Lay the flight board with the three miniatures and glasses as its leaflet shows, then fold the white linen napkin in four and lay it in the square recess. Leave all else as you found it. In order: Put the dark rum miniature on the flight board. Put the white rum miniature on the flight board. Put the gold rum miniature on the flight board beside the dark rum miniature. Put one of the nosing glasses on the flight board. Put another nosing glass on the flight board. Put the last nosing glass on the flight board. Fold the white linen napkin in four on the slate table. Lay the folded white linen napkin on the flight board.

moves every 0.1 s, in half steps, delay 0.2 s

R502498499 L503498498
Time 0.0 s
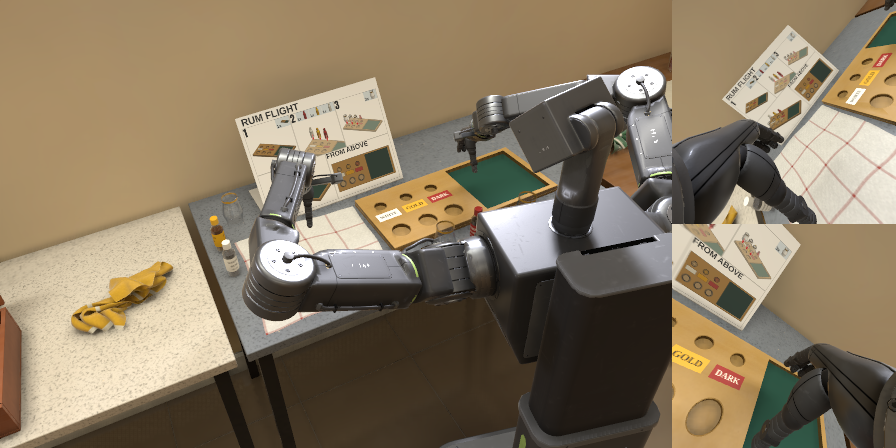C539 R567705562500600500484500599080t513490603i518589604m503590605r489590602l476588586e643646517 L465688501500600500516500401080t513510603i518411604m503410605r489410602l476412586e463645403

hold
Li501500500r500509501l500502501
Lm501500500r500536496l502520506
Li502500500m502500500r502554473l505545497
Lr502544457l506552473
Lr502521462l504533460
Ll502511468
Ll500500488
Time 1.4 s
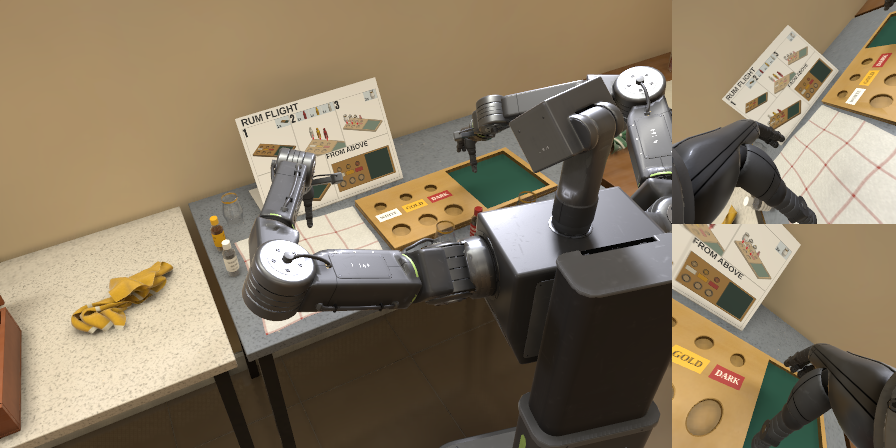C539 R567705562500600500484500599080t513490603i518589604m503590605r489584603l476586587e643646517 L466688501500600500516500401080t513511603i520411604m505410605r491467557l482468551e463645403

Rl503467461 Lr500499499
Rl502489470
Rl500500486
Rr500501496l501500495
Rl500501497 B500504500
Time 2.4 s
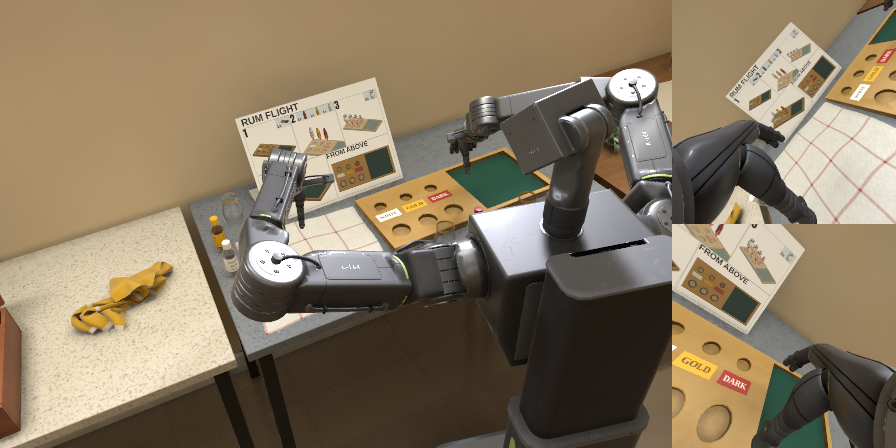C539 R560705560500600500484500599080t513489603i520589604m505590605r491534556l482532550e637646516 L459688500499600500516500401080t513511603i520411604m505410605r492466556l482467550e457645402

B497552500
B497548500
B497540500
L506496499 B498529500
B499516500
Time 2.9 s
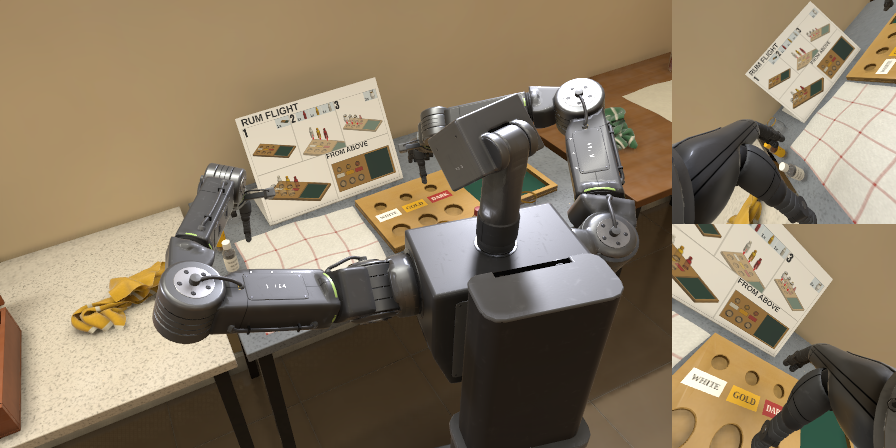C539 R532705554501600500484500599080t513489603i520589604m505590605r491534556l482533550e611646510 L431689494500600500516500401080t513511603i520411604m505410605r492466556l482467550e431645396

hold
hold
hold
hold
hold
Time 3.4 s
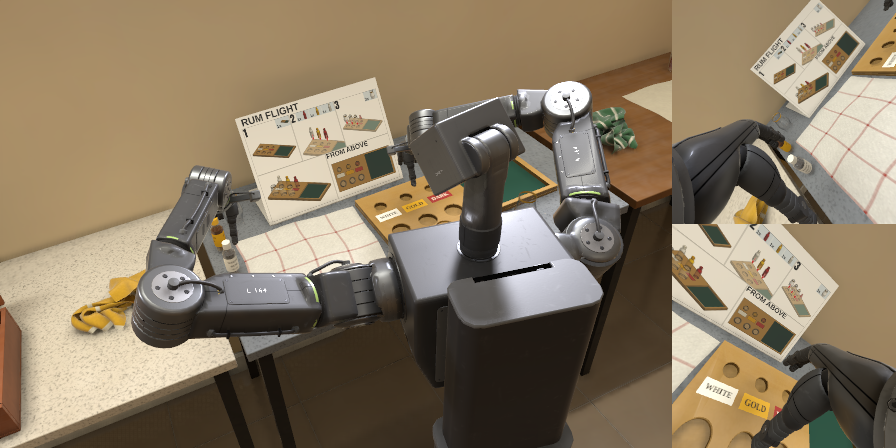C539 R528705553500600500484500599080t513489603i520589604m505590605r491534556l482533550e603646508 L426688492499600500516500401080t513511603i520411604m505410605r492466556l482467550e423645394

hold
hold
hold
R502500496
R498500492496502505500
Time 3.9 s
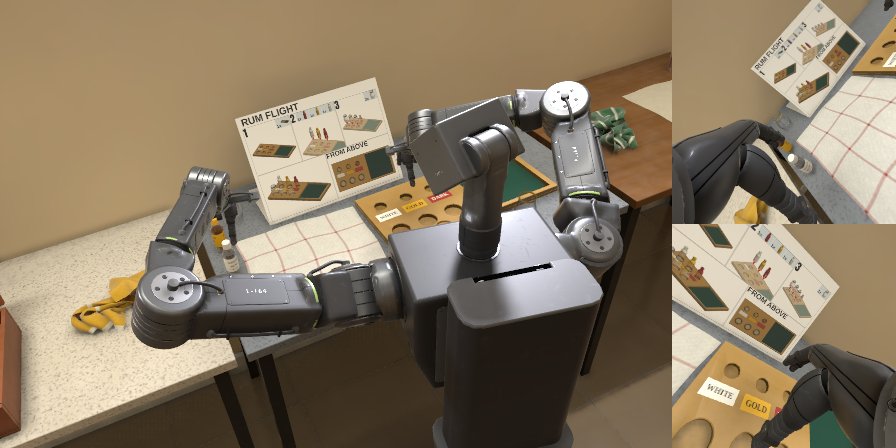C539 R527705553500600500484500599080t513489603i520589604m505590605r491534556l482533550e603646508 L426688492500600500516500401080t513511603i520411604m505410605r492466556l482467550e423645394

R492504482487506514500e504502500
R486506469476512526500e511500498
R480506454464518537500e517500497
R472502440452526549500e524502498
R465492428440534560500e530502496
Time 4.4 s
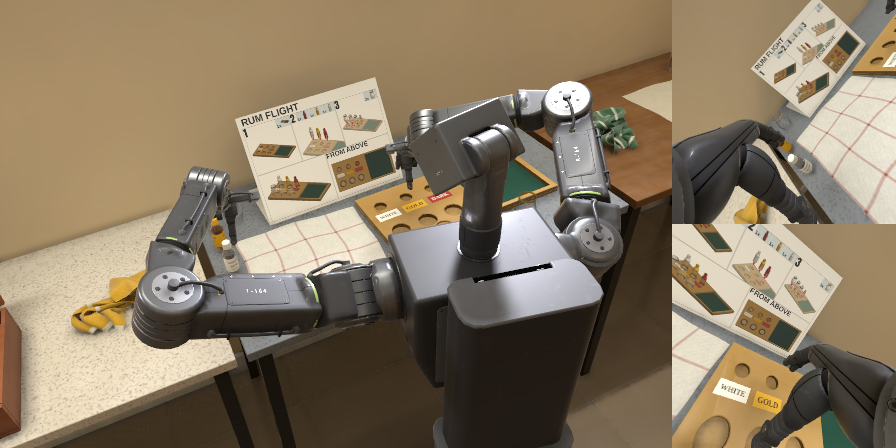C539 R525706549491599491488508599080t513489603i520589604m505590605r491534556l482533550e604646508 L426688492500600500516500401080t513511603i520411604m505410605r492466556l482467550e423645394

R458476420426544568500e536504495
R452456417412554576500e542502492
R450434422399566582500e545504490
R455410438386576587500e551506489
R464390458375586587500e555508487
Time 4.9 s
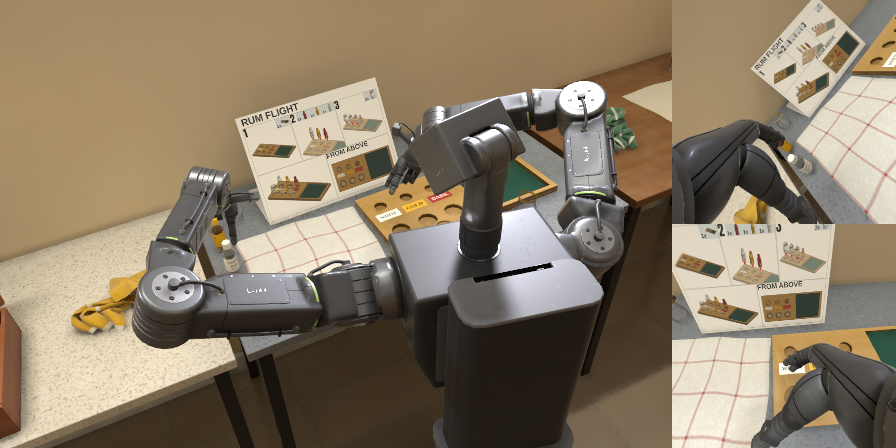C539 R514701532440569459503552585080t513489603i520589604m505590605r491534556l482533550e610646507 L426688492500600500516500401080t513511603i520411604m505410605r492466556l482467550e423645394

R479376487363592587500e558510485
R499372519350598585500e559514482
R522382550342602582500e561516481
R549404576334604580500e561518478
R574434591330604578500
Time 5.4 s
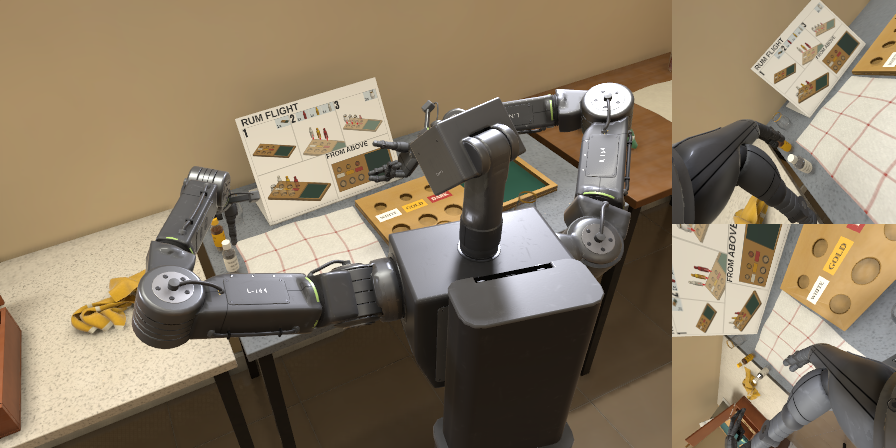C539 R506675529402483494483598507080t513489603i520589604m505590605r491534556l482533550e621646503 L426688492500600500516500401080t513511603i520411604m505410605r492466556l482467550e423645394

R596472594328602574500
R612510585328602570500
R620544567332600565500e553516472
R623572540340598558500e550516471
R619592510347594552500e548520472
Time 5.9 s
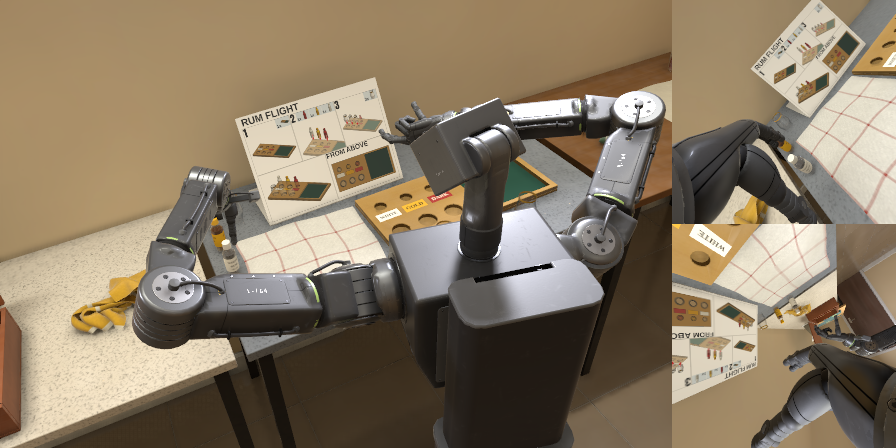C539 R525666550450493586417532454080t513489603i520589604m505590605r491534556l482533550e634649498 L426688492500600500516500401080t513511603i520411604m505410605r492466556l482467550e423645394

R611600480357590544500
R599598456367584538500
R586592436378578529500
R572580426392570521500
R560566421407560515500
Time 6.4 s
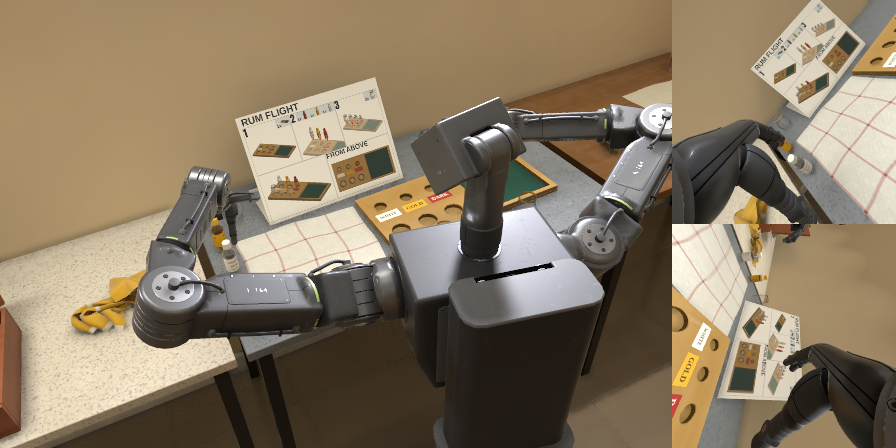C539 R550688549494575566405475520080t513489603i520589604m505590605r491534556l482533550e644653491 L426688492500600500516500401080t513511603i520411604m505410605r492466556l482467550e423645394

R549550425422550508500
R538538434436538505500
R527526447453528502500
R517516465468518500500
R510506481
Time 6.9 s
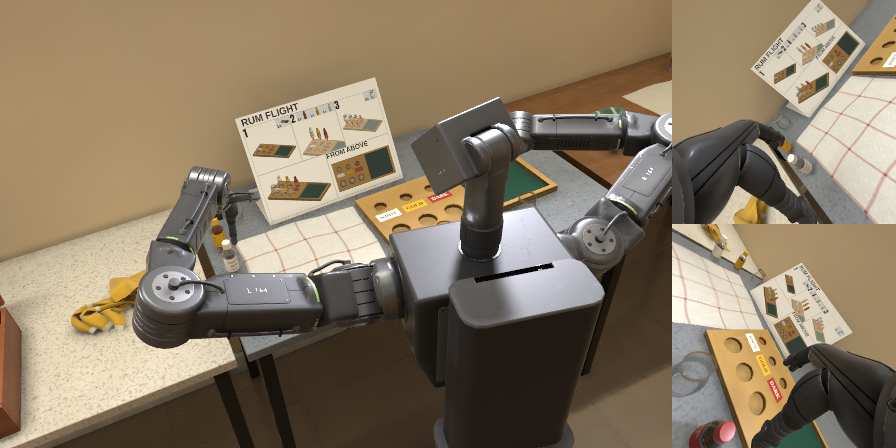C539 R561701532500599510425493566080t513489603i520589604m505590605r491534556l482533550e649656487 L426688492500600500516500401080t513511603i520411604m505410605r492466556l482467550e423645394

R504502491493504500500
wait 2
R502498499
hold
R507502496500498500500t500504501i500493501m500496500
R518514487502492499500t500510501i500487501m500490500
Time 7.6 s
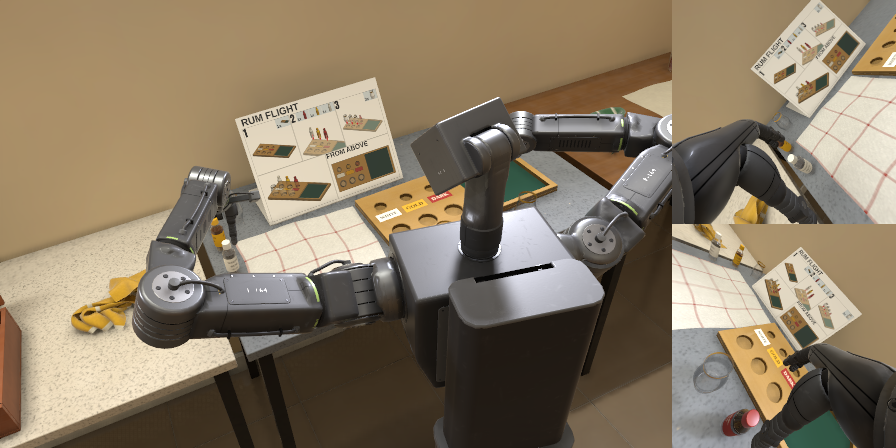C539 R562703528500600500429500570080t513489603i520589604m505590605r491534556l482533550e650656486 L426688492500600500516500401080t513511603i520411604m505410605r492466556l482467550e423645394

R527528482503488501500t500511501i500486501m500488500
R525540483501488502500t500513500i500489500m500488500
R518540487500492500500t500512500i500490500m500488500
R510528494500496500500t500506500i500496500m500490500
Rt500506500i500496500m500495500
